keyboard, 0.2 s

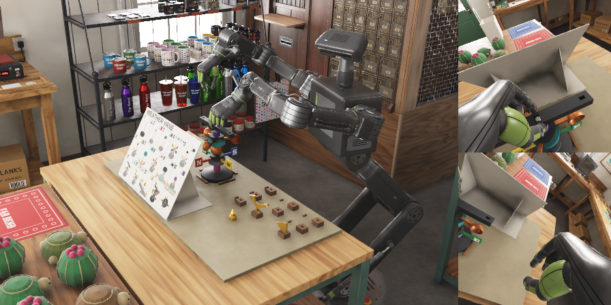R -87 698 2134, 1 100 1, -89 1 -46, 8, tips 15 30 124, 15 63 126, 7 43 75, -10 40 66, -21 39 59. L -49 773 1897, -21 93 30, 82 1 57, 7, tips 16 -31 124, 16 -62 125, 7 -45 62, -10 -43 56, -22 -42 51. Base. Camera 1008, 0 42 91, 100 0 0

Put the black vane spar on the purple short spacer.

L> a1 f8 w1 x7 thumb -1 7 4 index -2 -7 4
